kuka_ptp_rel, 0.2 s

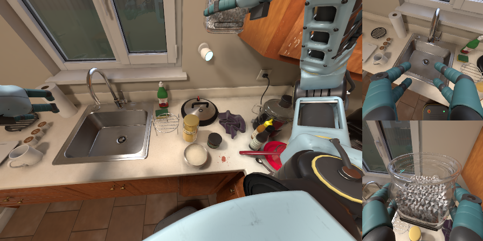R joints 82 62 -21 127 56 -106 134, 463 -323 643, 93 -16 -32, -17 -99 0, 106, tips 19 -63 131, 19 60 132, -19 57 132, -19 -58 131. L joints 65 51 -35 123 -125 103 -42, 526 229 440, 69 0 -72, 0 -100 0, 44, tips 19 30 131, 19 -30 131, -19 -30 131, -19 30 131. Torso joints 892. Base. Head -25 49. Camera 127 -33 678, 59 -27 -76, -42 -91 0

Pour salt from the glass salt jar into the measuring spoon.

R: GRIP(90.9)
L: GRIP(44.6)
SET_base({forward -2.6, left 1.8, turn_left -4.39})
